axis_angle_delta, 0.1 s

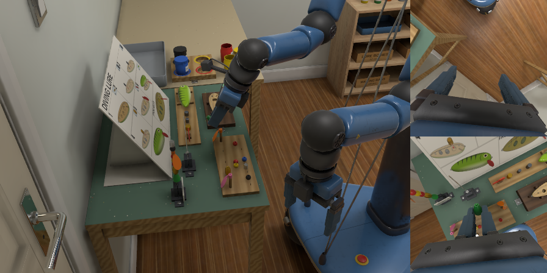R 579 8 153, 40 -20 -89, -45 -89 0, 17. L 478 376 132, 0 0 -100, -42 91 0, 94. Camera 814 897 814, -18 -77 -62, -96 26 -5

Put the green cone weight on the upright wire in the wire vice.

right position: 1.6 -0.1 1.6; rotation: -0.39 -0.85 0.36 16.5; gripper: 1.5
left position: 0.0 0.0 0.0
